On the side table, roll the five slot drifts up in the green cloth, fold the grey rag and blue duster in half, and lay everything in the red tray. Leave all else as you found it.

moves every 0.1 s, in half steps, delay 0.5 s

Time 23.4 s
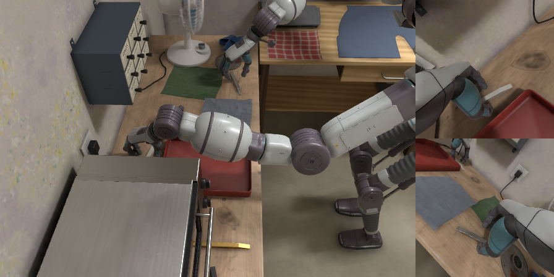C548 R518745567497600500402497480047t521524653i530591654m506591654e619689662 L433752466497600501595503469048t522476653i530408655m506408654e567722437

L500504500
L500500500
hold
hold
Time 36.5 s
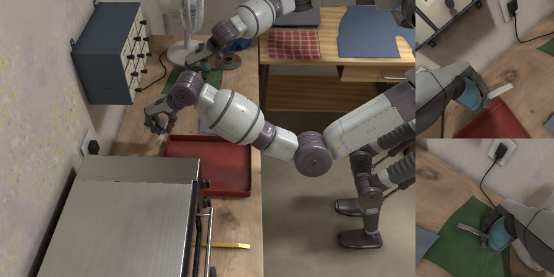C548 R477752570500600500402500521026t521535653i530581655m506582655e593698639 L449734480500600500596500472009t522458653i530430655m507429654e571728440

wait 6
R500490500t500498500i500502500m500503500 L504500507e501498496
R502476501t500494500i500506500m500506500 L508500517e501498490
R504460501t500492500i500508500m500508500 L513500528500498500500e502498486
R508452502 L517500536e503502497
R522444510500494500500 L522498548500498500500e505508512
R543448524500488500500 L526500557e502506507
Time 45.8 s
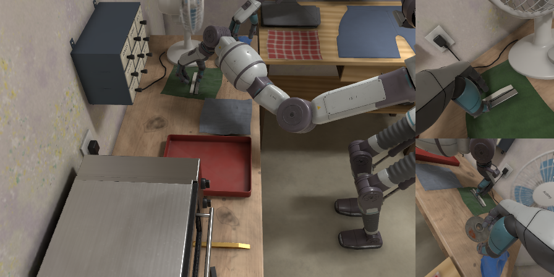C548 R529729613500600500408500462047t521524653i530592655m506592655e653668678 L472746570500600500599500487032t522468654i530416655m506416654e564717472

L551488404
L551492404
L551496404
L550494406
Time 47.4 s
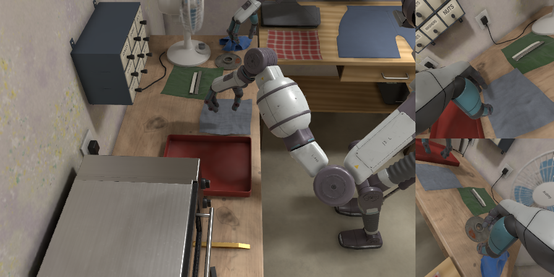C548 R529729613500600500408500462047t521524653i530592655m506592655e653668678 L505731502499600500599501486047t521476653i530408655m505408654e582729410

L518498395
L516500395
L513500392e571456416
L510500393500502500500
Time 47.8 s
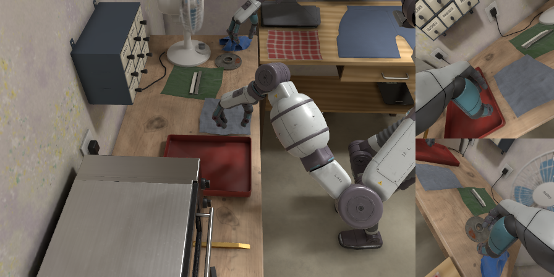C548 R529729613500600500408500462047t521524653i530592655m506592655e653668678 L513730477499600500599501485047t521476653i530408655m505408654e597726386

L510500393
L510500395
L510500395
L508500394
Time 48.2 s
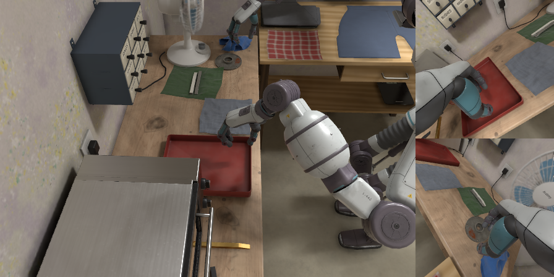C548 R529729613500600500408500462047t521524653i530592655m506592655e653668678 L516730454500600499599500485047t521476653i530408655m505408654e612719369

L509500392500502500500
L509500392
L506500394
L505500398
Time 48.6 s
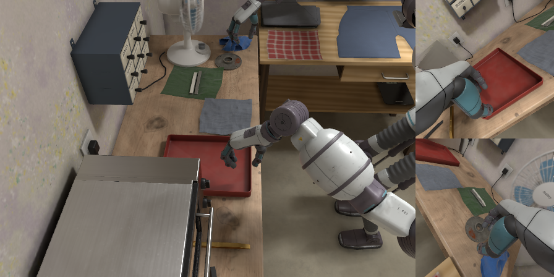C548 R529729613500600500408500462047t521524653i530592655m506592655e653668678 L518730432500600499599500484047t521476653i530408655m505408654e627708354

L503500399500502500500e550448476
L501502399e546494492
L502506395e537514500
L500506394
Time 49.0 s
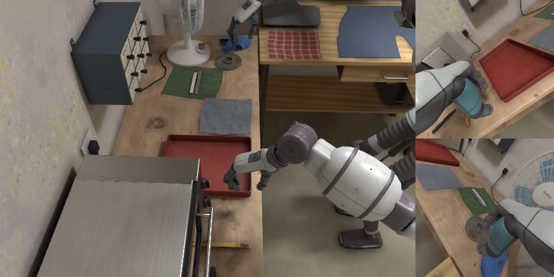C548 R529729612500600500408500462047t521524653i530592655m506592655e653668678 L519731409499600499599500483047t521476653i530408655m505408654e641691343

L498502394
L494504393
L492504394
L492506394
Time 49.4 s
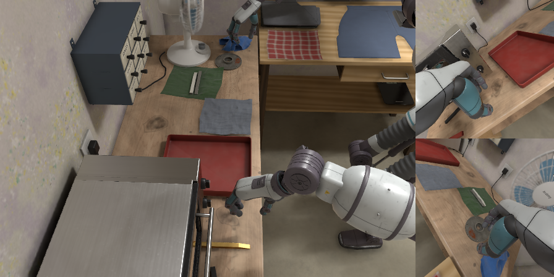C548 R529729613500600500408500462047t521524653i530592655m506592655e653668678 L520731387499600500598500482047t521476653i530408655m505408654e651686340

L490506394
L490508394
L489510395
L489522410
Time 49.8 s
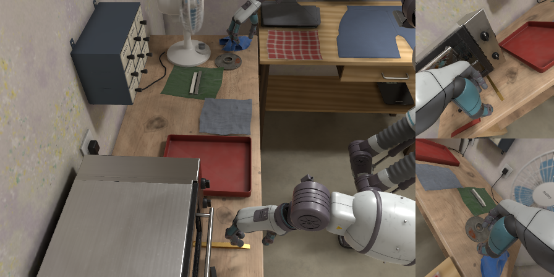C548 R529729613500600500408500462047t521524653i530592655m506592655e653668678 L519732364500600500598500482047t521476653i530408655m505408654e655688340

L490530431
L492534454
L493528471
L497518487
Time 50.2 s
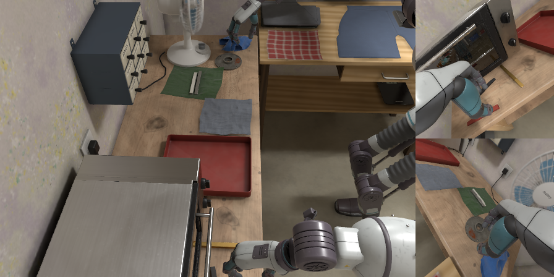C548 R529729613500600500408500462047t521524653i530592655m506592655e653668678 L516734341500600500598500482047t521476653i530408655m505408654e654688340

L499506496
L500502500500500500500
hold
Lt500496500i500503500m500501500
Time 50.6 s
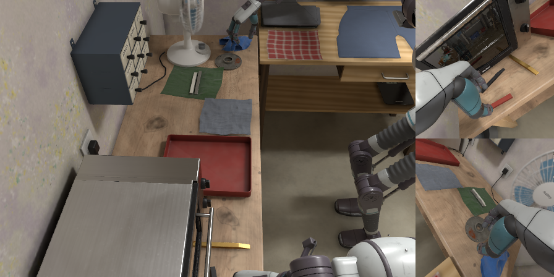C548 R529729612500600500408500462047t521524653i530592655m506592655e653668678 L515740331500600500598500482047t521476653i530408655m505408654e651688340

L502508501t500494500i500506500m500505500
L504518501
L504532501500498500500t500499500i500502500m500501500
L504540499t500495499i500504499m500501500
L506538500500498500500t500499500i500501500m500502500
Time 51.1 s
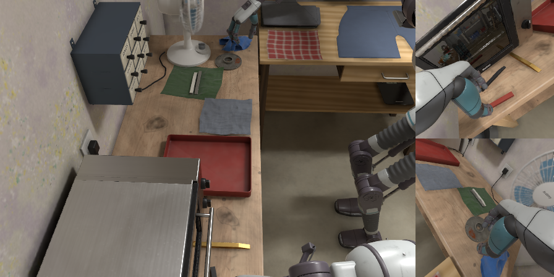C548 R529729613500600500408500462047t521524653i530592655m506592655e653668678 L514742330500600500598500482046t521475654i530409655m505408654e650689341

L504528501500498500500
L502514501
hold
hold
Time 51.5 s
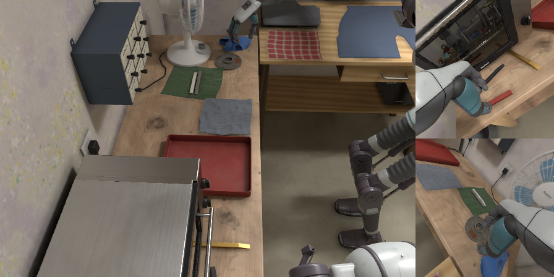C548 R529729613500600500408500462047t521524653i530592655m506592655e653668678 L515748330500600500599500483037t522470653i530414655m505412654e651692342

hold
hold
L500502500
L500504500
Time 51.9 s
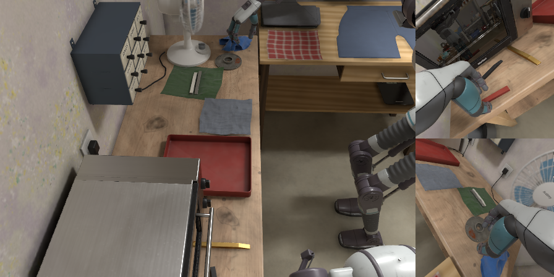C548 R529729613500600500408500462047t521524653i530592655m506592655e653668678 L516751330500600500599500484035t522469653i530415655m506414654e652694342

L500506500
L500506500
hold
L500504500
L500504500
L499506502
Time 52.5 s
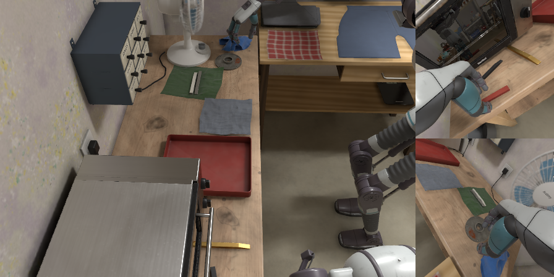C548 R529729613500600500408500462047t521524653i530592655m506592655e653668678 L516752330500600500599500484035t522469653i530415655m506414654e652694342

L500504500
L500504500
L500504500
L500506500
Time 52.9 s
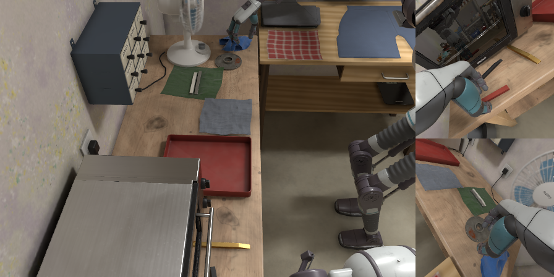C548 R529729613500600500408500462047t521524653i530592655m506592655e653668678 L516753330500600500599500484035t522469653i530415655m506414654e652695342

hold
L500504500
L500504500
L500506500
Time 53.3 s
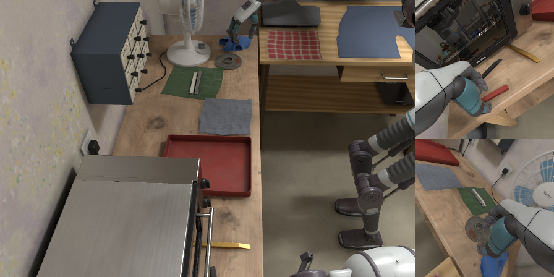C548 R529729613500600500408500462047t521524653i530592655m506592655e653668678 L516754330500600500599500484035t522469653i530415655m506414654e652695343

L500500500
hold
Li500499500
hold
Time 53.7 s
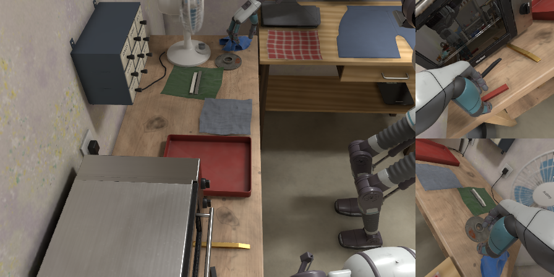C548 R529729613500600500408500462047t521524653i530592655m506592655e653668678 L516755330500600500599500484035t522469653i530415655m506414654e652696343

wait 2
Lt500497500i500503500m500502500
Lt500494500i500506500m500505500
hold
Lt500495500i500506500m500505500
Lt500495500i500506500m500505500
Lt500495500i500506500m500505500
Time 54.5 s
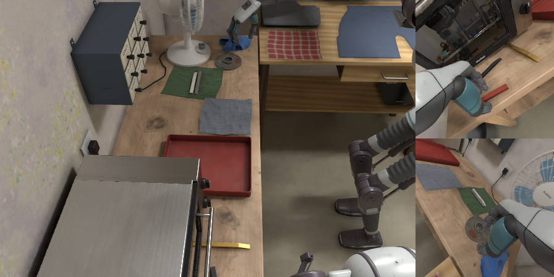C548 R529729613500600500408500462047t521524653i530592655m506592655e653668678 L516755330500600500599500484034t522469654i530415655m506415654e652696343

Lt500495500i500506500m500505500
Lt500495500i500506500m500505500
Lt500495500i500507500m500505500
Lt500500499i500501499m500502500
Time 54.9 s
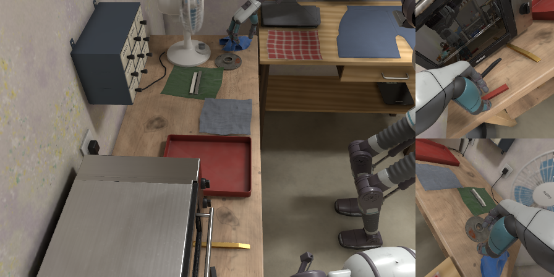C548 R529729613500600500408500462047t521524653i530592655m506592655e653668678 L516755330500600500599500484020t522462654i530422655m506421654e652696343

Lt500493498i499505498m500501499
Lt501485495i499509496m500503498
Lt502479493i499513495m501505497
Lt502481494
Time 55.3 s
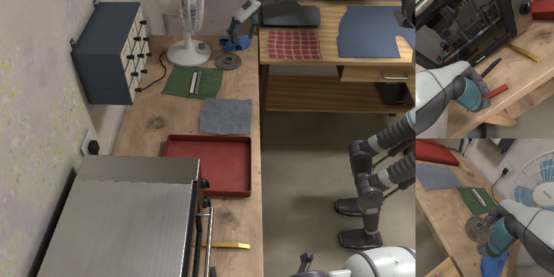C548 R529729613500600500408500462047t521524653i530592655m506592655e653668678 L516755330500600500599500484011t522459654i530428656m506427655e652696343

hold
Lm500505498
hold
hold
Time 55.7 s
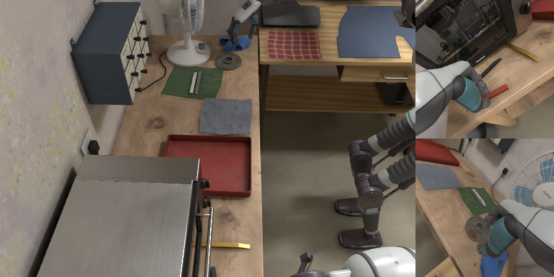C548 R529729613500600500408500462047t521524653i530592655m506592655e653668678 L516755330500600500599500484009t521457653i529429655m506427654e652696343

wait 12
L501486502
L501470502
L501450504
L501438513
L503434536
